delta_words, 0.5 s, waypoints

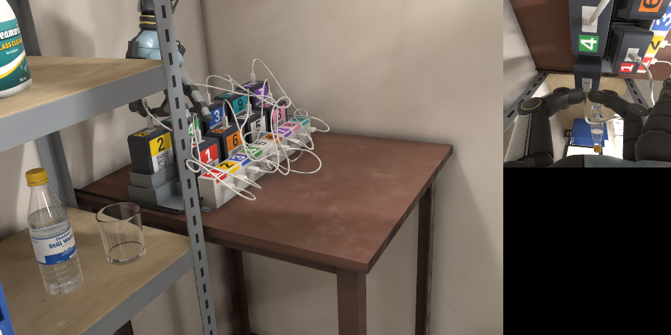R -243 301 1088, -17 97 -16, 84 6 -54, 4, tips 0 -16 159, 30 126 155, 0 12 160, -30 124 157. Base. Camera 484, -3 37 93, 100 9 0

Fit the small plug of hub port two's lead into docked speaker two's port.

R right 1 down 12 near 1 tipaway 0 close 4t500514491i500500500m500478486r500500500 B500500500
